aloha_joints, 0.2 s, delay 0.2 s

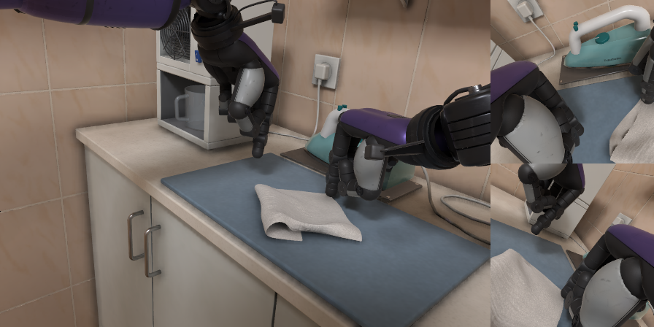R joints -52 126 36 105 8 -15 109, 911 -396 876, 37 21 -91, 87 26 41, 0, tips 37 77 141, 30 84 218, 11 76 130, -17 70 116, -39 68 105. L joints 102 -17 -93 29 -92 60 -151, 970 -232 924, -14 -9 -99, -93 36 9, 0, tips 36 -77 140, 30 -82 217, 11 -76 130, -18 -70 116, -39 -68 105. Torso joints 341. Camera 169 -256 1204, 93 5 -37, 8 -99 7
[1.777, -0.288, -1.630, 0.507, -1.597, 1.051, -2.629, 0.00, 0.036, -0.077, 0.140, 0.030, -0.082, 0.217, 0.011, -0.076, 0.130, -0.018, -0.070, 0.116, -0.039, -0.068, 0.105, -0.903, 2.192, 0.629, 1.832, 0.134, -0.260, 1.894, 0.00, 0.037, 0.077, 0.141, 0.030, 0.084, 0.218, 0.011, 0.076, 0.130, -0.017, 0.070, 0.116, -0.039, 0.068, 0.105, 0.341]

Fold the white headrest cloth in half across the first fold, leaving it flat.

[1.776, -0.294, -1.628, 0.495, -1.595, 1.051, -2.636, 0.00, 0.036, -0.077, 0.140, 0.030, -0.084, 0.218, 0.011, -0.076, 0.130, -0.018, -0.070, 0.116, -0.039, -0.068, 0.105, -0.716, 2.153, 0.490, 1.930, 0.205, -0.249, 1.849, 0.00, 0.037, 0.077, 0.140, 0.030, 0.081, 0.217, 0.011, 0.076, 0.130, -0.017, 0.070, 0.116, -0.039, 0.067, 0.104, 0.341]
